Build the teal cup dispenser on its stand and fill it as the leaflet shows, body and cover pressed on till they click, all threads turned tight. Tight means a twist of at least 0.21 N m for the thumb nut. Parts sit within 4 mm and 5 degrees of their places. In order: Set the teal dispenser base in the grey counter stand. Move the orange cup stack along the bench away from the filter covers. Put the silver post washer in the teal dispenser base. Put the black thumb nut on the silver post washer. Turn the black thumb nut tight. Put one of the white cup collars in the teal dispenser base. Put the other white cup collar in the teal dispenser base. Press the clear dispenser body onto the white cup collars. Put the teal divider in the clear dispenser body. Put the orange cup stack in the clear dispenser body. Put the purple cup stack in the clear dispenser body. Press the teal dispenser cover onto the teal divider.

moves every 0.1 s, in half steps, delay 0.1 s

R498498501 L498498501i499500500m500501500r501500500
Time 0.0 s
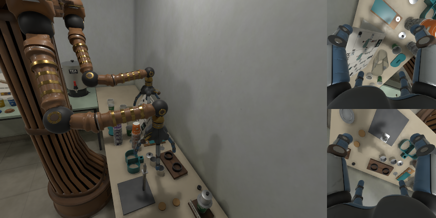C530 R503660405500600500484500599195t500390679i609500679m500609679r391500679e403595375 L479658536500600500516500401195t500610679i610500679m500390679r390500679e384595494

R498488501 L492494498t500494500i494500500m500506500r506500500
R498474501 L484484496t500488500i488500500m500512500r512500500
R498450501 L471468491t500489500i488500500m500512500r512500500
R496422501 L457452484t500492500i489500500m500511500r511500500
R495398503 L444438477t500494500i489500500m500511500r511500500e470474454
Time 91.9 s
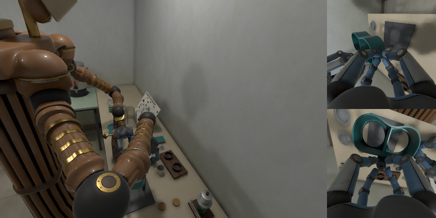C530 R491672394500600500511500599036t500472679i527500678m500528679r472500679e476581293 L463681412535567435415553509013t500516679i516500679m500484679r484500679e402645556

R497498501500404500500
R497498501500404500500e512460511
R497498501500404500500
R497498501500404500500
R497498501500404500500
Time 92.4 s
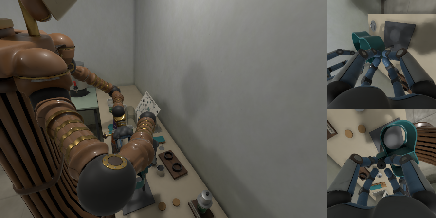C530 R491672394500600500428500569036t500472679i527500678m500528679r472500679e479571296 L463681412535567435415553509013t500516679i516500679m500484679r484500679e402643556

R497496501500404500500
R497496501500404500500
R496498503500404500500
R497498501501406498500e505468512
R497498501502406501500
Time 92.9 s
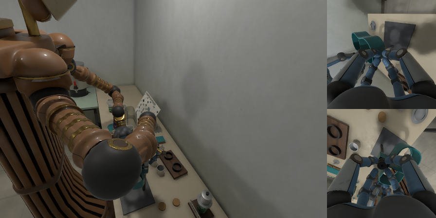C530 R491672394500600499403500475036t500472679i527500678m500528679r472500679e481563298 L463681412535567435415553509013t500516679i516500679m500484679r484500679e402644556

R497496501500404500500
R497496501500426500500
R496500500500464500500
hold
R497498501
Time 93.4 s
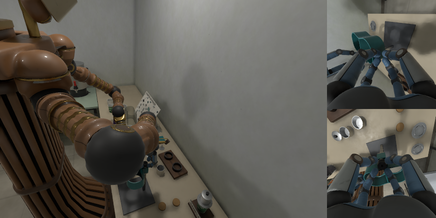C530 R490672394500600500442500418036t500472679i527500678m500528679r472500679e482557301 L463681412535567434415553509013t500516679i516500679m500484679r484500679e402645556

hold
R497498501500504500500t500505500i496500501m500495500r504500500
R497500501500506500500
R497500501500508500500t500505500i495500500m500494500r505500500
R497502501500510500500t500505500i494500500m500494500r505500500 L498500499
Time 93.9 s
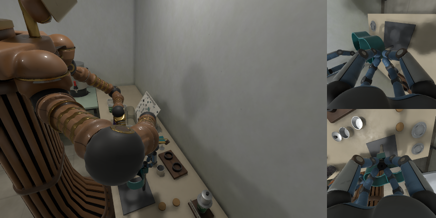C530 R491672394500600500440500420029t500476679i525500679m500525679r475500679e482557301 L463681412535567434415553509013t500516679i516500679m500484679r484500679e402645556

R497502501500530500500t500505500i494500499m500499499r505500500e503506499
R496500503500564500500t500500499i499500499r505500500 L498498499
R496500503500588500500t500504497i494500496m500492496r505500497
R497500501500596500500t500507496i488501494m500486494r509499495
R497500501500596500500t500510496i483501492m499483493r512499493
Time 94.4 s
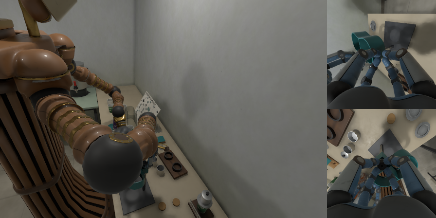C530 R491672394499600500408499461024t500479679i523499679m500523679r479500679e481561299 L463681412535567435415553509013t500516679i516500679m500484679r484500679e402644555

R497498501499596497500t500510495i484502492e497530494
R496498503498596499500m500485493
R496500503500596500500
R496500503500596500500e494532490
R496498503500596500500
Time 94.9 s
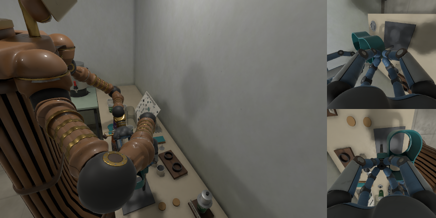C530 R491672394500600500409500541023t500479679i522499679m500521679r479500679e479570296 L463681412535567434415553509013t500516679i516500679m500484679r484500679e402644555

R496498503500596500500
R496498503500594500500
R496498503500594500500e496534500
R496498503500596500500
R496498503500596500500
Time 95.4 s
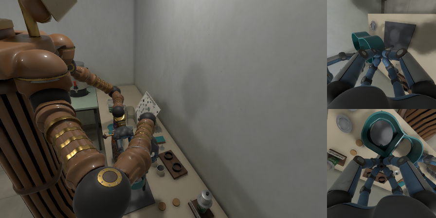C530 R491672394500600500486500599023t500479679i522499679m499521679r479499679e476579293 L463681412535567435415553509013t500516679i516500679m500484679r484500679e402644555

R496498503500596500500
R496498503498596499500e496538503
R498498504498596499500
R498498504500596500500
R496498503500596500500i486502493m502487493r512501493e489542499
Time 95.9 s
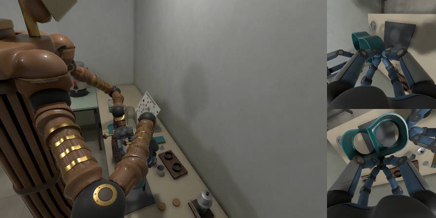C530 R491672394500600500570500572023t500479679i521499679m499521679r479499679e474590292 L463681412535567435415553509013t500516679i516500679m500484679r484500679e402644555

R496498503500596500500
R498498504500596500500e491540504
R498498504500596500500
R498498504501598498500
R498498504499600497500e487550507
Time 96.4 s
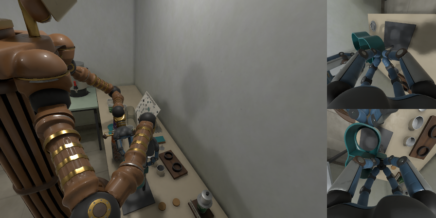C530 R490672394499600500599501488023t500479679i521499679m499521679r479499678e470602292 L463681412535567435415553509013t500516679i516500679m500484679r484500679e402644555

R498498504500600500500
R498498504500600500500e487548511
R498498504500602500500
R498498504500588500500
R499498502498550499500e496524507
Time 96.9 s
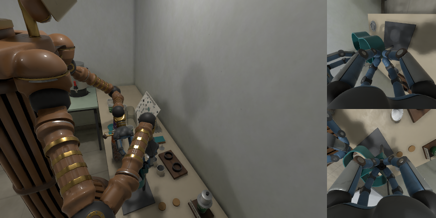C530 R490672394499600500548501413023t500480678i521500679m499522679r479500678e465616294 L463681412535567435415553509013t500516679i516500679m500484679r484500679e402644555

hold
hold
R499496502500494500500t500508496i488501494m503487494r512500494
R499494502500488500500t500504498i494500497m501494497r505500497e506486497
R499494502501470498500t500499500i500499500m500501500r499500500e518446487
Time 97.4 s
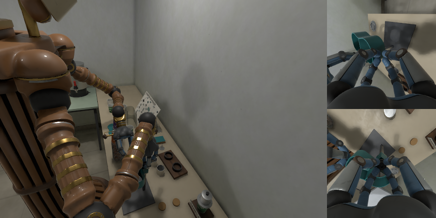C530 R490672394499600500538500407023t500480679i521500679m499522679r479500678e465619295 L463681412535567435415553509013t500516679i516500679m500484679r484500679e402644555

R499492502501450498500i501500500e526426485
R497494501500428500500t500498500i502500500m501501500r499501500e522436489
R497496501500410500500t500498499i503500499m501502499r499501499
R498496499502402501500t500496499i504500499m501503499r497501499
R498498499502402501500t500496500i505500500m501504499r496501499e512454495
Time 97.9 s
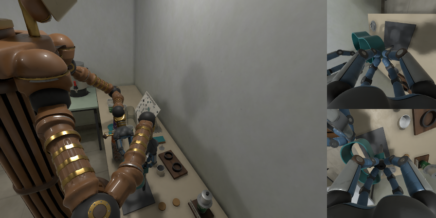C530 R491672394500600500579499439028t500477679i523500679m499524679r475499679e470604293 L463681412535567434415553509013t500516679i516500679m500484679r484500679e402644555

R497498501500406500500m501503500
R497498501500412500500r499500501e509476500
R497498501500416500500
R497498501500414500500
R497498501500408500500
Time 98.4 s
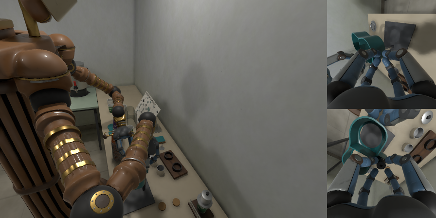C530 R491672394500600500596500530035t500473679i528500679m500528679r472500679e472595292 L463681412535567434415553509013t500516679i516500679m500484679r484500679e402644555

R497498501500404500500
R497498501500402500500
R497498501500402500500
R497498501500404500500e512462507
R497498501500404500500
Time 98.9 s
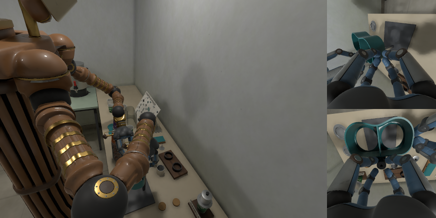C530 R491672394500600500534500594035t500473679i528500679m500528679r472500679e475585293 L463681412535567435415553509013t500516679i516500679m500484679r484500679e402644555

R497498501500404500500
R497498501500404500500e511462506
R497496501500404500500
R496496503500402500500
R496498503500402500500
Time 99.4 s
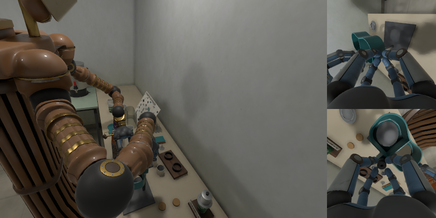C530 R491672394500600500446500584035t500473679i528500679m500528679r472500679e478575294 L463681412535567435415553509013t500516679i516500679m500484679r484500679e402644555

R497498501500404500500e510464510
R498498499500404500500
R497498501500404500500
R497498501501404498500
R497498501500402500500
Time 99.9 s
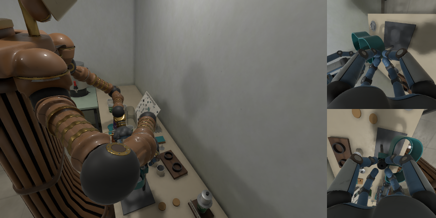C530 R491672394500600500400500508035t500473679i528500679m500528679r472500679e480566297 L463681412535567435415553509013t500516679i516500679m500484679r484500679e402644555

R496498500500402500500e507470513
R497498501502404501500
R497496501500404500500e507470513
R497496501500410500500
R496498503500444500500
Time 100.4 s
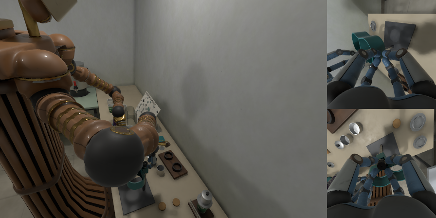C530 R491671394500600500433500425035t500473679i528500679m500528679r472500679e481558300 L463681412535567435415553509013t500516679i516500679m500484679r484500679e402644555

hold
hold
hold
R497500501500504500500t500505500i495500500m500495500r505500500
R497500501500508500500
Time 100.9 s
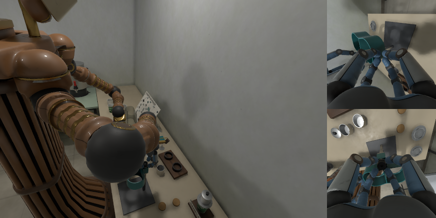C530 R491672394500600500446500416035t500473679i528500679m500528679r473500679e482556301 L463681412535567435415553509013t500516679i516500679m500484679r484500679e402644555

R497500501500510500500t500505500i495500500m500495500r506500500
R497502501501516498500t500505500i495500500m500495500r506500500
R497502501501546498500t500505500i495500500m500499500r501500500e499514497
R497500501500578500500t500501500i498500499m500497499r503500499
R497500501500594500500t500504497i493500496m499492496r509499495
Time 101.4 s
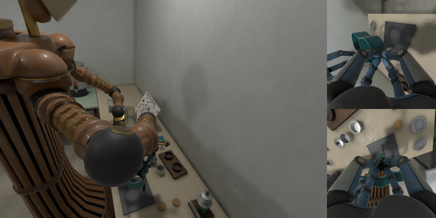C530 R491672394500600500425500434025t500479680i522500680m500524680r477501680e481557300 L463681412535567434415553509013t500516679i516500679m500484679r484500679e402644555

R497500501500598500500t500507495i488500493m499486493r514499493
R497500501500598500500t500509495i486500493m499485492r515499492e496534491
R497500501500596500500
R496498503500596500500
R496498503500598500500r514500493e497528496
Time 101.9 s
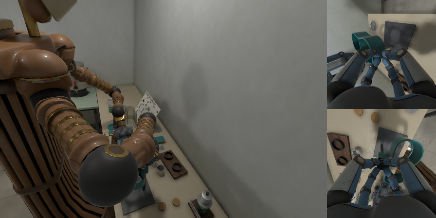C530 R491672394500600501402500519023t500480678i522500679m500522679r479500679e479566297 L463681412535567435415553509013t500516679i516500679m500484679r484500679e402645555

R496498503500598500500
R496498503500596500500
R496498503500596500500
R496498503500596500500
R498498504500596500500e496532498
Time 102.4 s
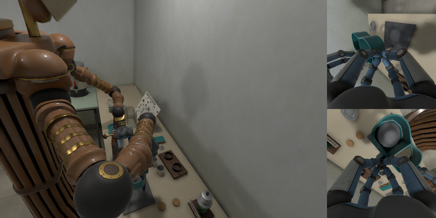C530 R491672394500600500448500586023t500479679i522500679m501522679r479500679e477576294 L463681412535567435415553509013t500516679i516500679m500484679r484500679e402644555

R498498504500596500500
R498498504500598500500
R498498504500598500500
R498498504500596500500i487502493m499488494e492540498
R498498504500596500500
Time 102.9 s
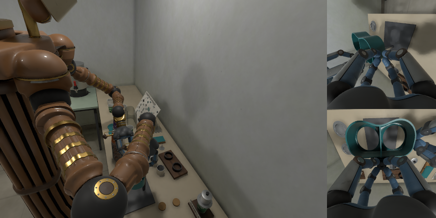C530 R491672394500600500546500589023t500479679i522499679m500522679r479500679e475586292 L463681412535567435415553509013t500516679i516500679m500484679r484500679e402645555

R498498504500596500500e491540500
R498498504500596500500
R498498504500598500500
R499498502501598498500e487542502
R499498502499596497500
